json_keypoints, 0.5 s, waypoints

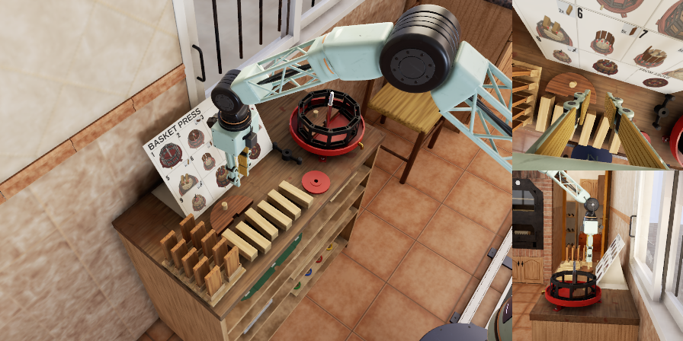R 963 213 981, 0 -1 -100, 14 -99 1, 36. Camera 375 819 2051, 41 -47 -78, -77 -64 -1
{"arm": {"points": [963.7, 214.6, 1101.4, 959.2, 240.8, 981.1, 967.1, 185.4, 981.8]}}

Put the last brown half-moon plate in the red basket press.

{"arm": {"points": [963.1, 288.6, 1068.1, 958.3, 316.8, 948.2, 967.9, 261.7, 947.9]}}
